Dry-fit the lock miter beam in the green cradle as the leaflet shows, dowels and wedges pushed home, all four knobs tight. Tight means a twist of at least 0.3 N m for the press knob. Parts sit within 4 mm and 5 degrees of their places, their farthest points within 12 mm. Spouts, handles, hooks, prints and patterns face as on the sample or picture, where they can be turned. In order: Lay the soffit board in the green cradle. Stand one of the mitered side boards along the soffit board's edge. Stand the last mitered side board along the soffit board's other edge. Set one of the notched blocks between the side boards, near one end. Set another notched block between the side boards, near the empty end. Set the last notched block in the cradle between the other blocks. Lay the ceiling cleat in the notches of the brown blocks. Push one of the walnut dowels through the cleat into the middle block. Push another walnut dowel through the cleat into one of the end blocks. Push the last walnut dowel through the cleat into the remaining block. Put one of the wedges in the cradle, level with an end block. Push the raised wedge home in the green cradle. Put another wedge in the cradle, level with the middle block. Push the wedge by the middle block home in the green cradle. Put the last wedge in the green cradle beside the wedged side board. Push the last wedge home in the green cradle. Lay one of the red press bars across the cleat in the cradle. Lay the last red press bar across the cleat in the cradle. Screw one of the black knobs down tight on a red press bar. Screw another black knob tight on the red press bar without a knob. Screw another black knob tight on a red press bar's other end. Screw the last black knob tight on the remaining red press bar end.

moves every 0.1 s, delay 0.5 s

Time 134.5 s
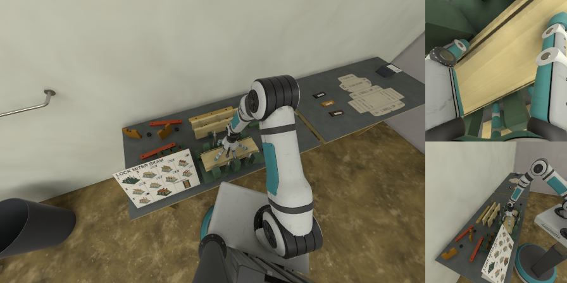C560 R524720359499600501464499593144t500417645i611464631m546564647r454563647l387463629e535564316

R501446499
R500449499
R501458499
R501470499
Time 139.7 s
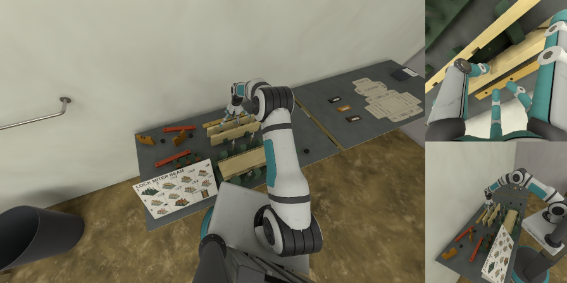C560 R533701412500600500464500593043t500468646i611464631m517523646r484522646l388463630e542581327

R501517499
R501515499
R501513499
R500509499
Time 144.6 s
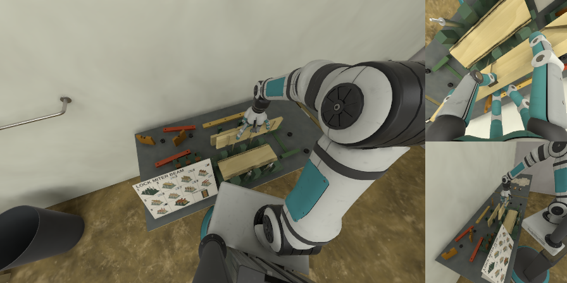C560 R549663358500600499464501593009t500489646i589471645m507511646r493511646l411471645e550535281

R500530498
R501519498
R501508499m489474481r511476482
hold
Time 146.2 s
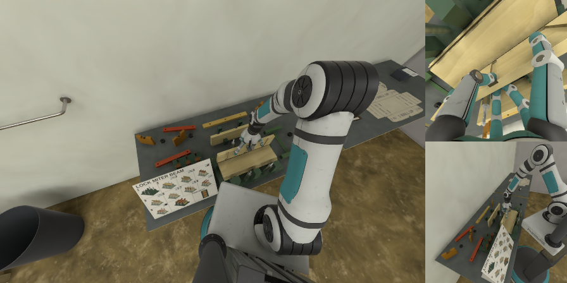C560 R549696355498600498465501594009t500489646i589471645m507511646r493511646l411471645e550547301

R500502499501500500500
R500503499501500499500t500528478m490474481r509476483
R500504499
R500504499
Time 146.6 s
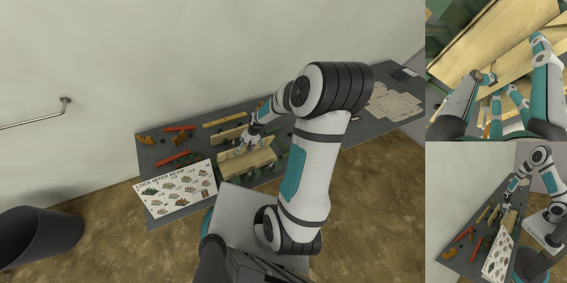C560 R550697356498600498465501594009t500489646i589471645m507511646r493511646l411471645e551548302

R500503499
R500504499
R500505499
hold
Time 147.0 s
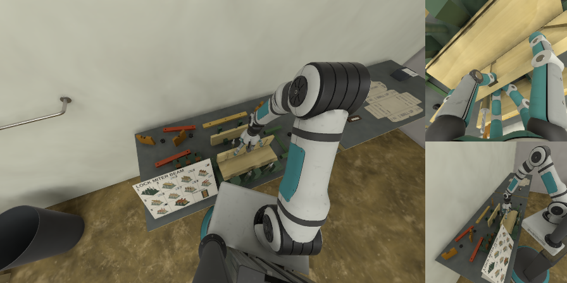C560 R549699356499600499465501594009t500489646i589471645m507511646r493511646l411471645e550549304

hold
R501501498
R501499498t500522485m492480487r506481488
Rt500508495m497493496r502493496
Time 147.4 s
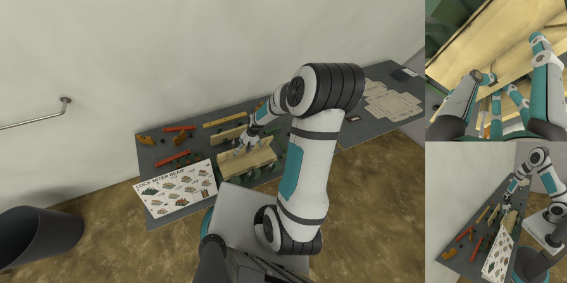C560 R549701356499600499465500594009t500489646i589471645m507510646r493511646l411471645e550550305

Rt500499500m501500500r500501500
hold
Rm501501500r499501500
Rt500500499
Rt500497499i503499499m502502499r498502499l497499499
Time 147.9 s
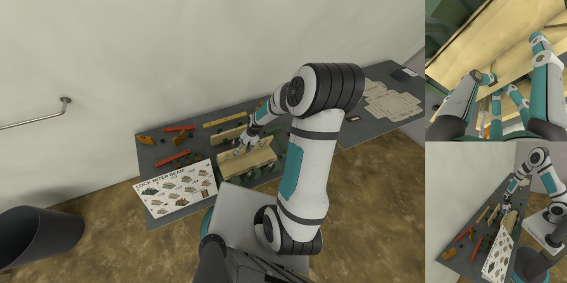C560 R549700356499600499465501594009t500488646i589471645m507511646r493511646l411471645e550550305

Rt500492500i510497495m505505500r495505500l490497495
Rt500487500i513496492m508509499r491509500l487496493
Rt500489501i513496492m507509500r492509501l487496492
Ri511496492m504506501r495505501l488496491
Ri511496491l490496492
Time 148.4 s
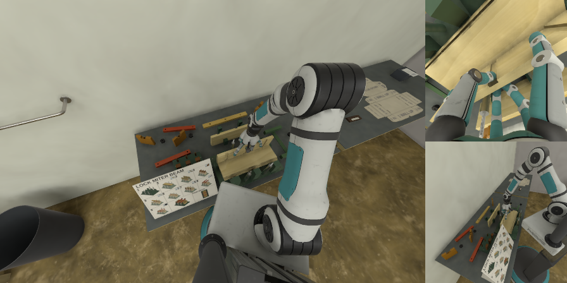C560 R549700356499600499465501594014t500486646i589471645m508513647r492513646l411471645e550550304

R501497499i506498495l492497494
R501488499l495498496
R500478500500501500500t500498500i504499496m501501500r499502500l497499497
R500471502500509500500t500496500i503499497m502503500r498503500
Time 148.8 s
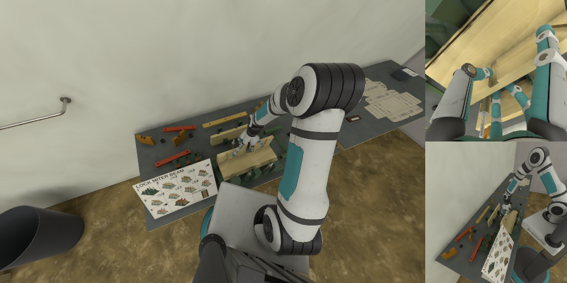C560 R549700356499600499465501594036t500474646i603467637m515520646r485521646l398467638e550550305

R499470505500518500500l497499497
R498476508500526500500t500498500i504499496l498499498
R497484511500531500500
R497489514500534500500l496499496
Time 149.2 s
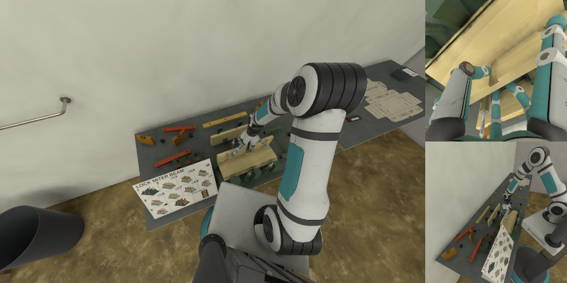C560 R549697356499600499465501594039t500473647i610464632m516522647r484522647l388464630e550547301

R497491515500534500500l496499496
R497493515500533500500
R497494515500533500500
R496495515500534500500
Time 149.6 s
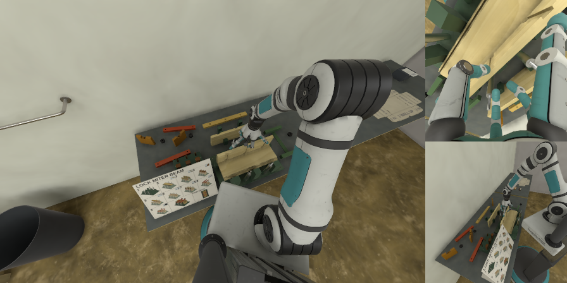C560 R548686360499600499500501600046t500469647i610464632m518525647r482524647l390464632e550544297

R496496516501534500500
R496497517501534499500
R497497517500534500500
R496498516500533500500
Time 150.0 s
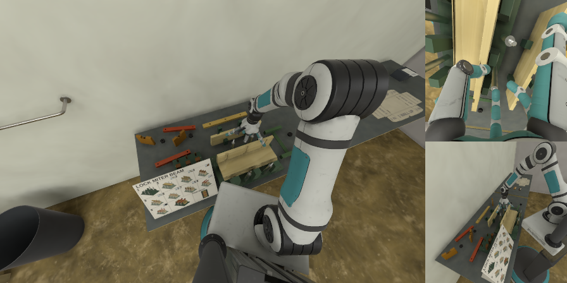C560 R547683366499600500543501590046t500469647i611464631m518525647r482525647l390464631e549545298

R497499516500533500500
R496501516500534500500
R496501516500534500500
R496502516501534500500
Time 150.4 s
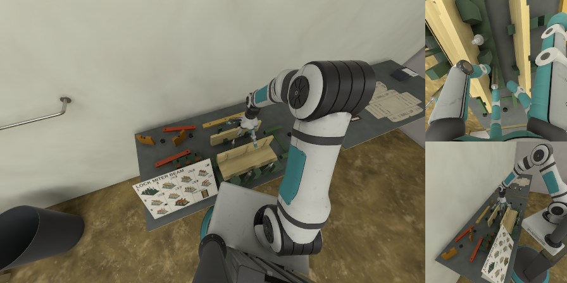C560 R545682375500600500585500553046t500469647i611465631m518525647r482525647l390464631e548548302

R496504515501533500500
R497507514500533500500
R497508514500534500500
R497510512501534500500
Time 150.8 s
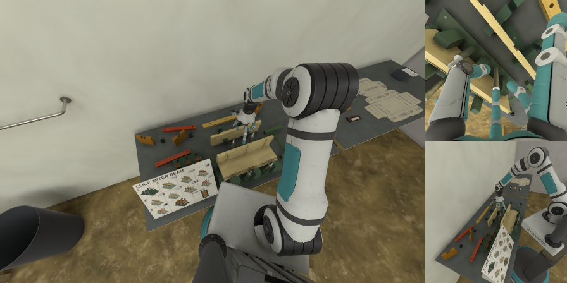C560 R543683382500600500600500506046t500469647i611465631m518525647r482525647l390464631e547552306

R498512510501534500500
R499514508500534500500
R499515506500533500500
R499517504500530500500
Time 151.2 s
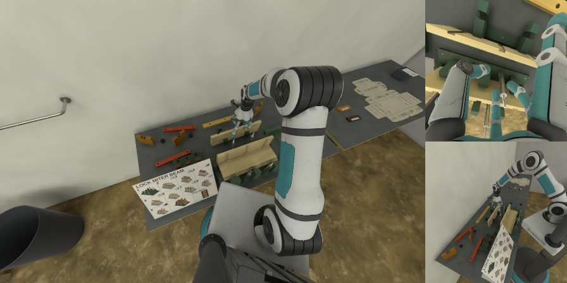C560 R541685389500600500591500457046t500469647i611465631m518525647r482525647l390464631e546557311

R500517502501526500500
R500518501501516500500
R501516499500507500500
R501509499
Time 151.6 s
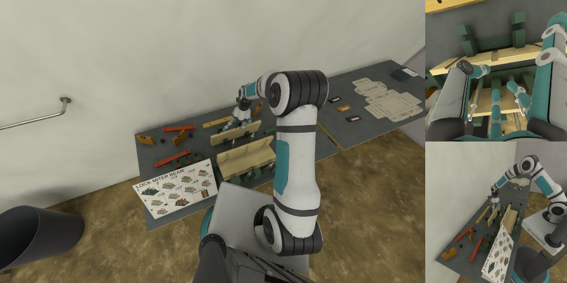C560 R540692393500600499559499419046t500469647i611465631m518525647r482525647l390464631e545562316

hold
R500499499501500500500
hold
hold
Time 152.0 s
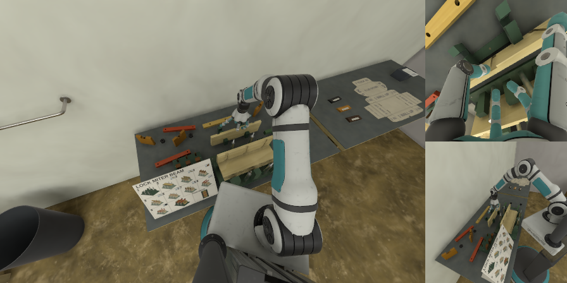C560 R540700394500600499536499407046t500469647i611465631m518525647r482525647l390464631e545567319

R501507498
R501515498
R500518498
R500516499
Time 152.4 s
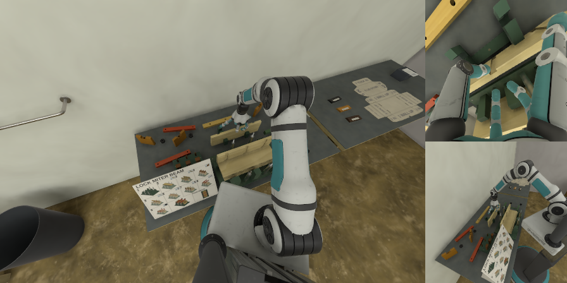C560 R540701394500600500536500407046t500469647i611465631m518525647r482525647l390464631e545568320

R500513499
R501510499
R501504499
hold
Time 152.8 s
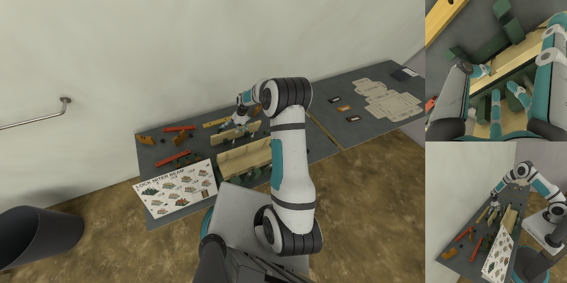C560 R540705394500600500536500407046t500469647i611464631m518525647r482525647l390464631e545571322

hold
hold
Rt500504500i502499498m498496500r502497500l498499498
Rt500505500m497495500r503496500
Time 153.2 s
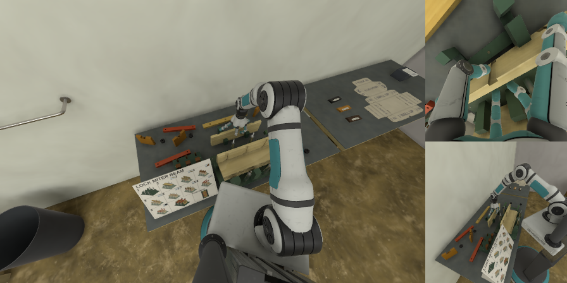C560 R540710394500600500536500407046t500469647i611464631m518525647r482525647l390464631e545574323

Rt500505500m497495500r503496500
Rt500505500m496495499r503496500
Rt500505500i502499498m496495499r503496500
Rt500505500m496495500r503496500
Rt500505500m497496500r503496500
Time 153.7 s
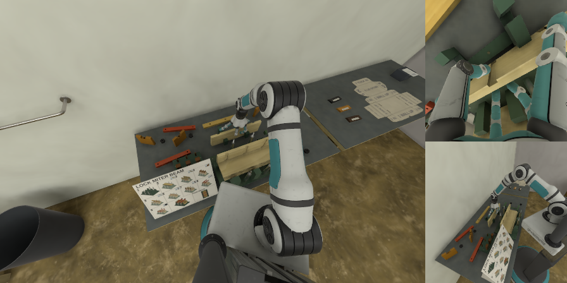C560 R540710394500600500536500407043t500471647i611464631m517524647r482524647l390464631e545574323

Rt500505500m497496500r503496500
Rt500505500m497495500r503496500
Rt500505500m497496500r504496500
Rt500505500m497496500r504496500
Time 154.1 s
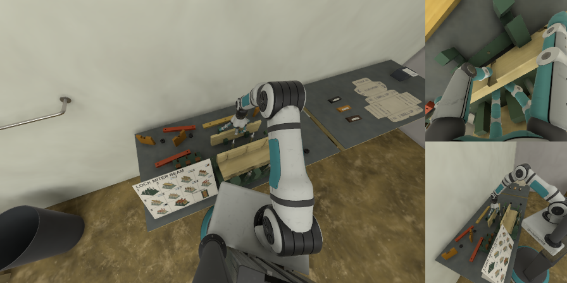C560 R540710394500600500536500407030t500477647i611464631m513518646r486519647l389464631e545574323

Rt500505500m496495500r504495500
Rm499499500r503495500
Rt500502499m499498499r501498499
Rt500513492i499500501m493489492r507490493l500500499
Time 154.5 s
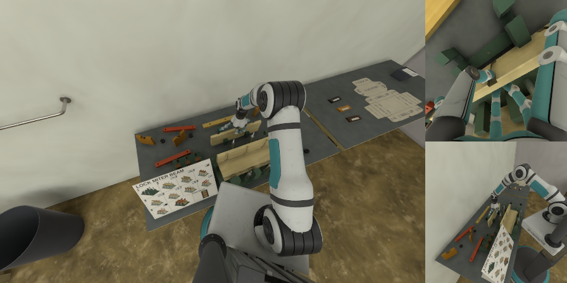C560 R540710394500600500536500407019t500483647i612463630m510513647r489515647l389464631e545574323

Rt500523483i496501503m487481485r512482485l502501502
Rt500530476i493502506m483476479r516477479l505502504
Rt500529477r515478480l506502505
R501494499t500528478i494502505m485477480l506502505
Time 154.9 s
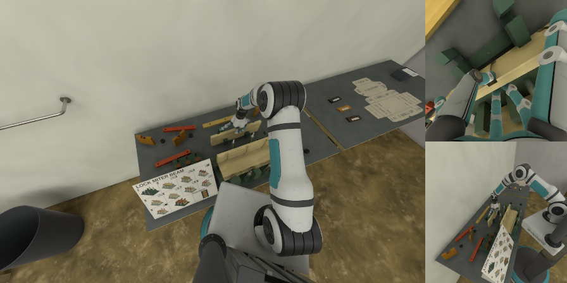C560 R540710394500600500536500407012t500486648i612463630m508512648r492512648l389464631e545574323

R501487499i494502505r514478481l506502505
R500478499i494502505
R500473499i494502504m486476480
R501465499i497501502
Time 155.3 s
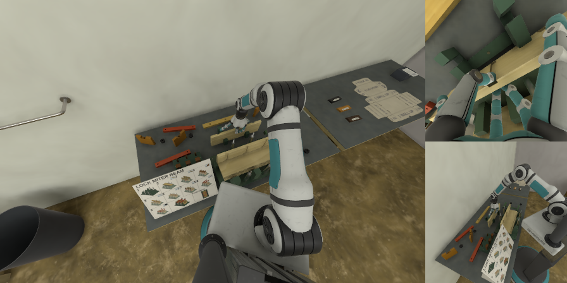C560 R540711394500600500536500407008t500488646i607465634m506510646r494510646l394466635e545574323

R501456499
R501449497i498501501
R502448495
R503449491
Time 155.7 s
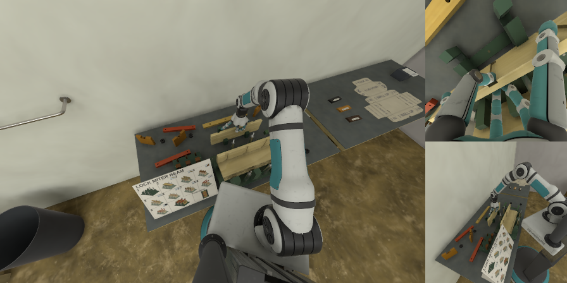C560 R540704394500600500536500407008t500488646i600467640m506510646r494510646l400467640e545569320

R504449487i497501502
R506452480i496501502r513477481
R509456473
R511464465
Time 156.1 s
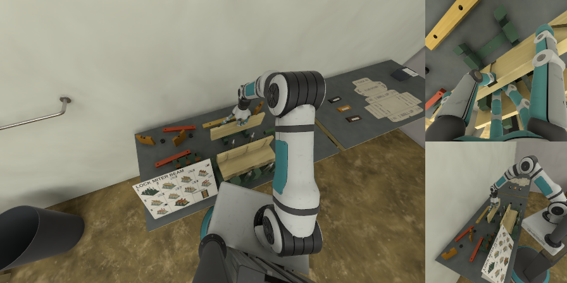C560 R540684393500600500536500407008t500488646i597468641m506510646r494510646l400467640e546558312

R513474459i498501501
R514486454
R515496452
R516504451500500500500i498501501m487476480
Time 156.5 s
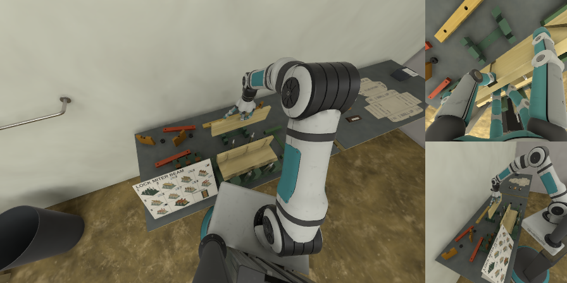C560 R542664385500600500536500407008t500488646i593470643m506510646r494510646l400467640e547546299

R516509451
R515512452
R514515453
R514520455
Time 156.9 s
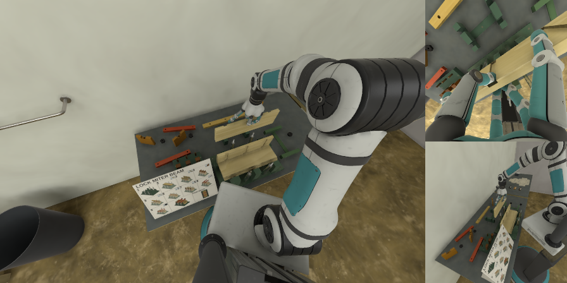C560 R548658367500600500536500407008t500488646i592470644m506510646r494510646l400467640e549536283

R514525457
R512531463
R509537471
R506541480
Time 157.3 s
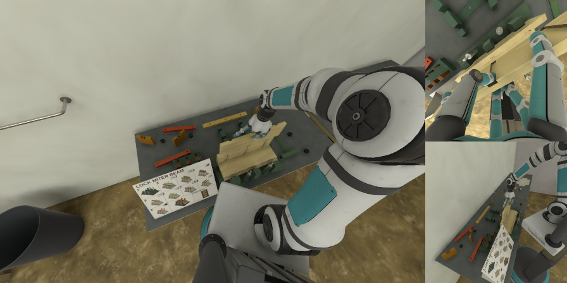C560 R555665345500600501536501407008t500488646i590471645m506510646r494510646l400467640e551532272

R503541490
R502534497
R501524499
R501513499i499500500m488475480r512477481
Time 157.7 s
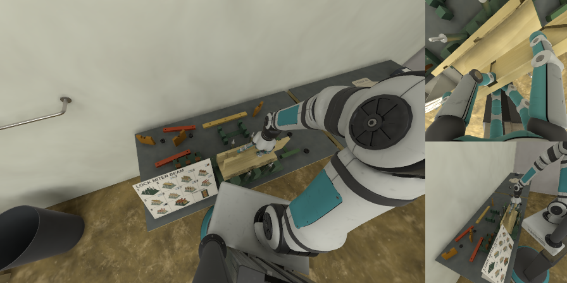C560 R559677332500600501536501407008t500488646i590471645m506510646r494510646l400467640e553532273

R500504498
hold
hold
hold
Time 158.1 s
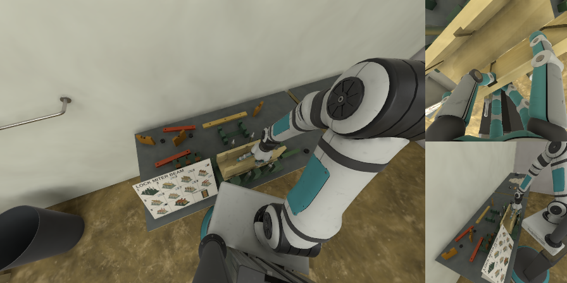C560 R559693329500600500536500407008t500488646i590471645m506510646r494510646l400467640e555538286

R501499498
R502500496501501500500
R503501494
R502502494
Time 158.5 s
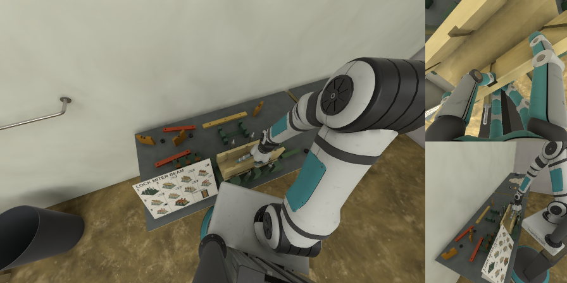C560 R559694329500600500536500407008t500488646i589471645m507510646r494510646l400467640e555538288

R502503495
R502502497
R501502498
hold
R501501499
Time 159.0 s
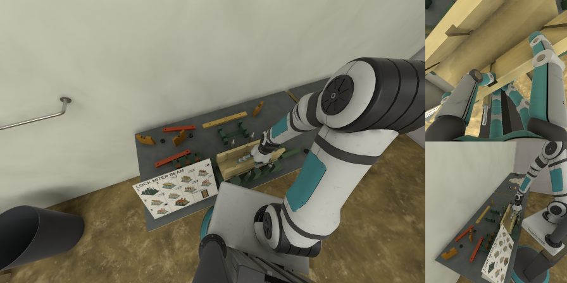C560 R560695328500600501535501406008t500488646i589471645m507510646r494510646l400467640e555539288

R501502499
R501503498
R501503498
R501503498
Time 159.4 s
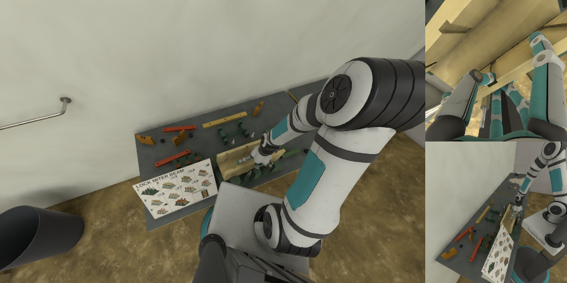C560 R560697327500600501535501406008t500488646i589471645m507510646r494510646l400467640e555539290

R501504498
R501504498m489474481r511476482
R501504498
R501504498
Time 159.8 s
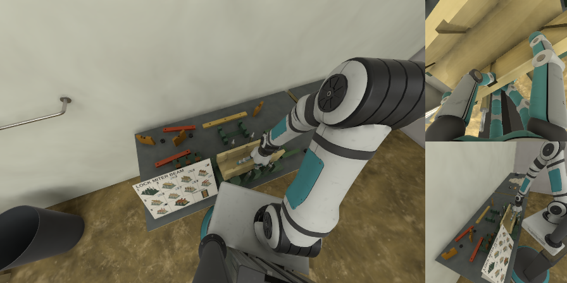C560 R560698327500600501535501406008t500488646i589471645m507510646r494510646l400467640e556540291

hold
hold
R501501499
R501500499t500522485m490481487r509482487
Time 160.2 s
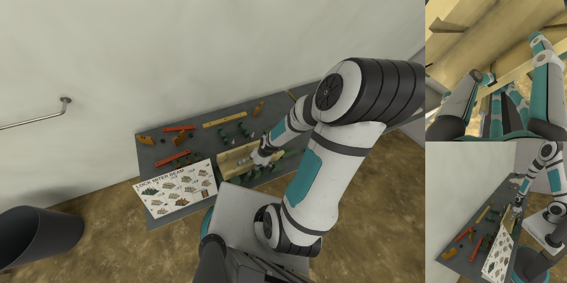C560 R560700327501600501535501406008t500488646i589471645m507510646r494510646l400467640e556542293

R501499499t500508496m497493496r503493496
Rt500499500m501500500r500501500
hold
Rt500500499m501500499r500500499
Rt500500499m501500499r499500499
Rt500498499m502502499r498502499
